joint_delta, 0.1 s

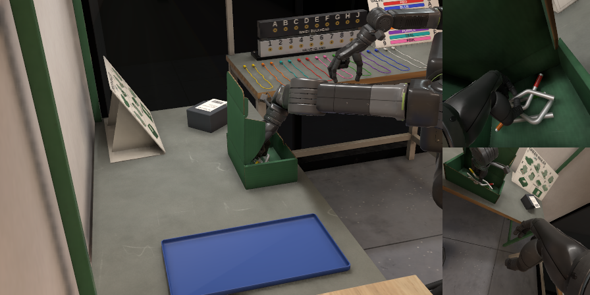R joints 64 98 -55 131 88 -58 17, 351 -347 1050, 0 0 -100, 94 35 0, 60, tips 15 9 124, 23 84 125, 7 84 125, -10 40 66, -21 39 60. L joints 89 0 -113 67 64 -87 123, 560 27 879, 0 0 -100, -64 -77 0, 0, tips 18 -36 106, 19 -55 108, 7 -45 63, -10 -43 56, -22 -41 51. Torso joints 320. Base. Camera 38 1392 1646, 38 -81 -44, -92 -40 -6

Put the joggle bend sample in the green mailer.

Rt500499500i500501500m500500500r500500500l500500499 L494498498496496503501500t502489495i503512492m500501500r500500500l501501501 B500500500
